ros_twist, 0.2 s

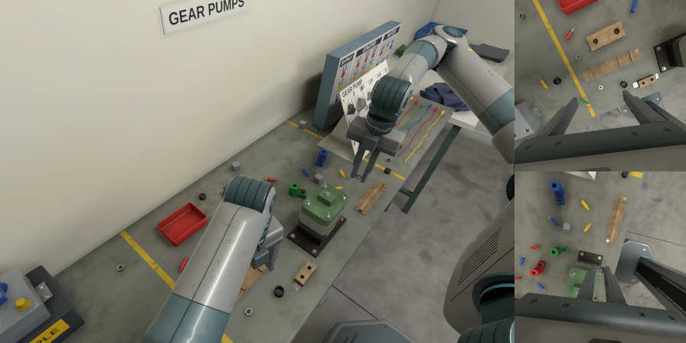R 424 -137 202, 0 -1 -100, -100 -8 0, 20. L 465 298 171, 0 0 -100, -26 -96 0, 108. Base. Camera 271 525 777, 45 -56 -69, -76 -65 4

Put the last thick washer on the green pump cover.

right_twist: {linear: {x: 0.019, y: 0.146, z: -0.072}, angular: {x: 0.00, y: 0.00, z: 0.00}}
right_gripper: {position: 0.000}
left_twist: {linear: {x: 0.000, y: 0.003, z: -0.001}, angular: {x: 0.00, y: 0.00, z: 0.00}}
left_gripper: {position: 0.108}
cmd_vel: {linear: {x: 0.000, y: 0.000}, angular: {z: 0.00}}
